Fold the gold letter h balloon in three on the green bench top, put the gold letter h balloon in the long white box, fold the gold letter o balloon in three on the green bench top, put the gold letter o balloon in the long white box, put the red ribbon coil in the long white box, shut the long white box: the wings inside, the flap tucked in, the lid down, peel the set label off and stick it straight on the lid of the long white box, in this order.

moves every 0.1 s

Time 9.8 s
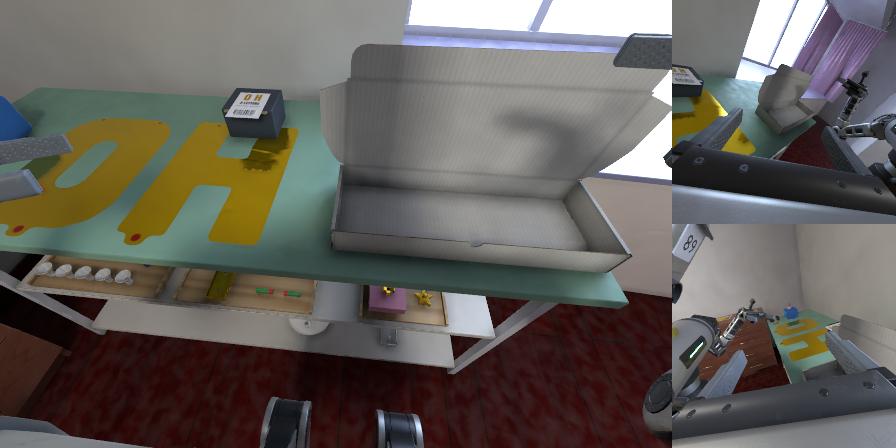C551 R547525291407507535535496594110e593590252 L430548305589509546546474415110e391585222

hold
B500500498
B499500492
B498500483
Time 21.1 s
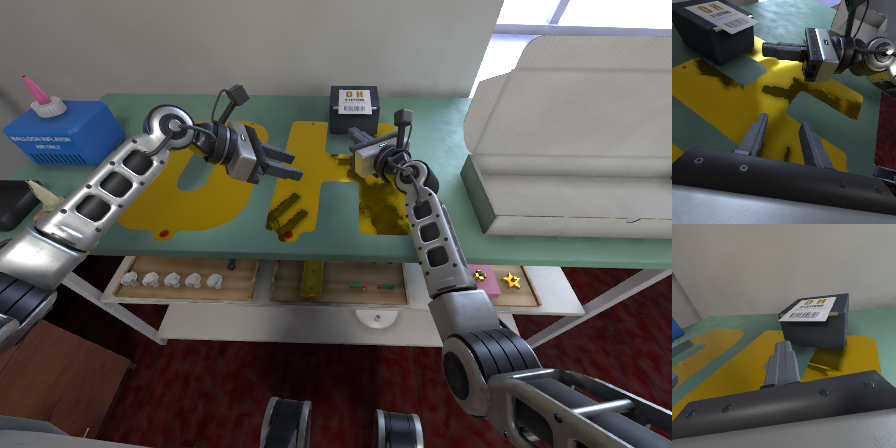C550 R509592388454510588589500547000e543593268 L481595357576557530536500407044e403580280

R502502529 L500525501
R502501520 L500515500
R502500514500499500500 L500509499
R501501511 L500507500
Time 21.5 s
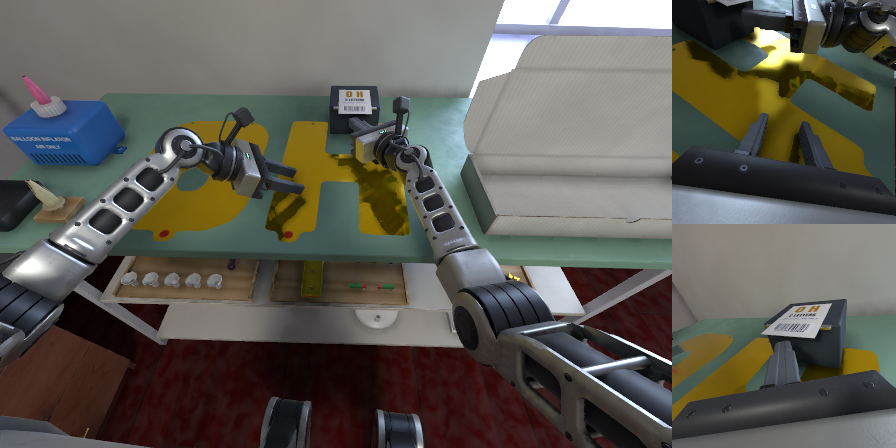C551 R510592398453510588588500547000e547585278 L481603358576557530536500407044e404582279

R500501506
hold
hold
R500500504
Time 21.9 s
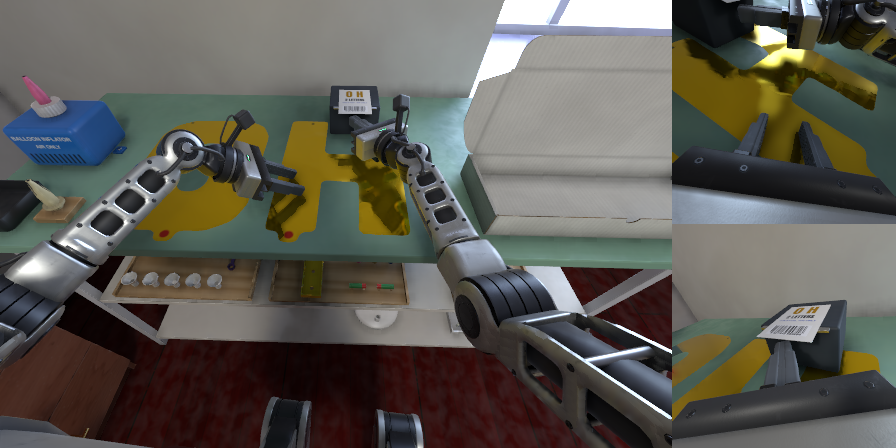C551 R510592399453510588588500547000e547583280 L481604358577557530536500407044e404583278

R500501507 L500502500
R500501508
R500501508 L500503500
hold
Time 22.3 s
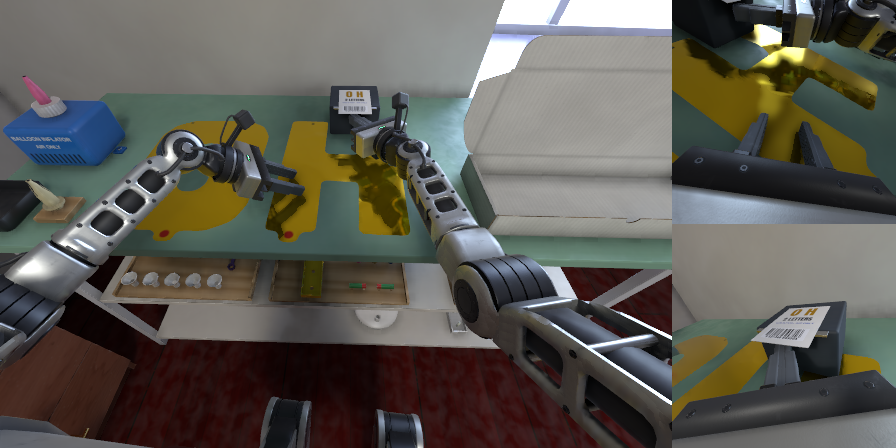C550 R510592402453510588588500548000e546579283 L481604358577557530536500407044e404583279

hold
hold
hold
R500497502
R500493504
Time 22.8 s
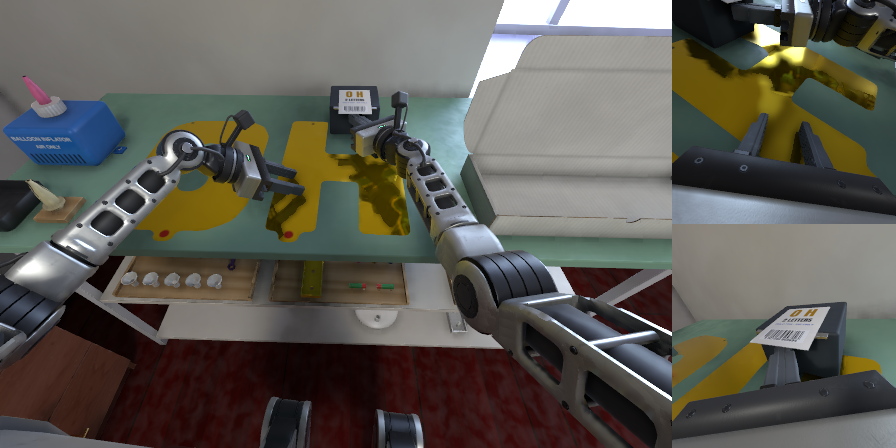C550 R510592403453510588588500548000e546579284 L481604358577557530536500407044e404583279

R500490504
R500489503
R500486504
R500484504
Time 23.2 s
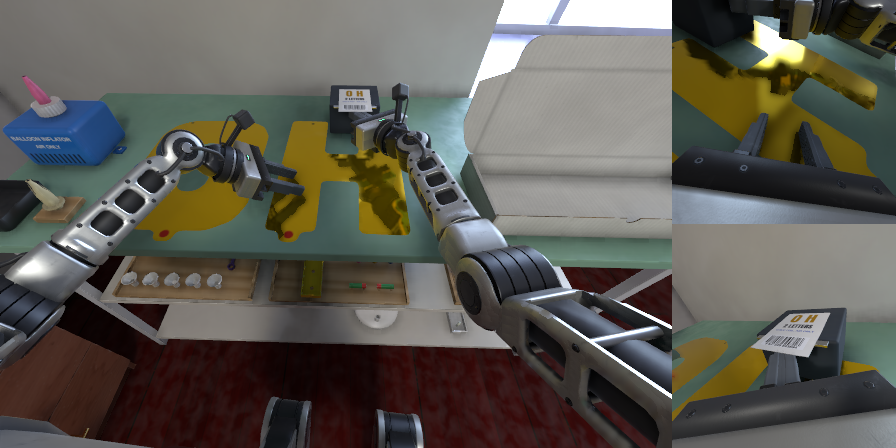C551 R510589404453512587588500548000e547578284 L481604358577557530536500407044e404583278

R500487503
hold
hold
hold
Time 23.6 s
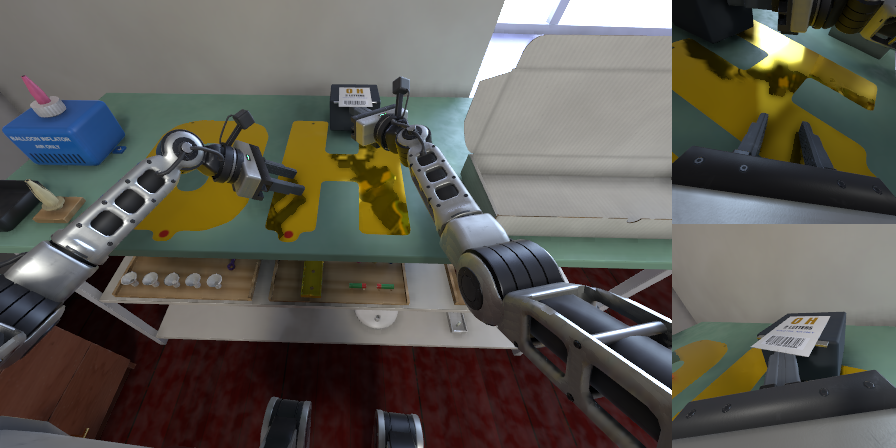C551 R510588404453512587588500547000e547576285 L481604358577557530536500407044e404583278

hold
hold
L498503485
L496503471e485504479
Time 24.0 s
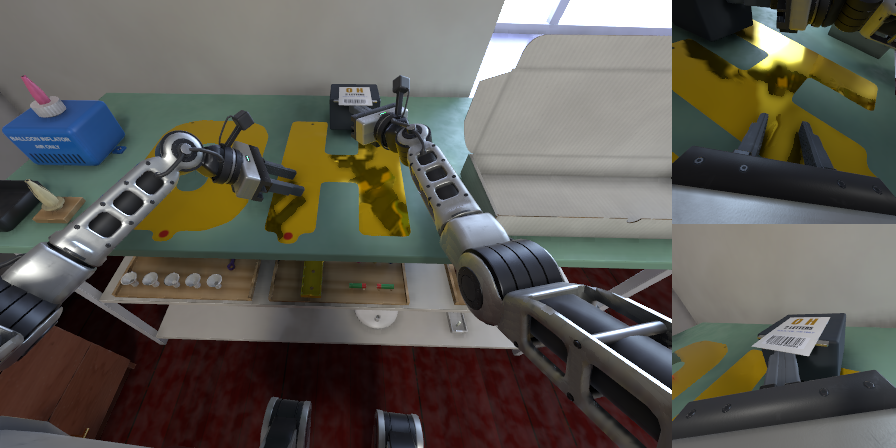C551 R510587404453512587588500547000e547576285 L480604355577557530536500407044e403583276

L495503466e483503475
L494503466
L489503467499499501500
R500497499 L485503471
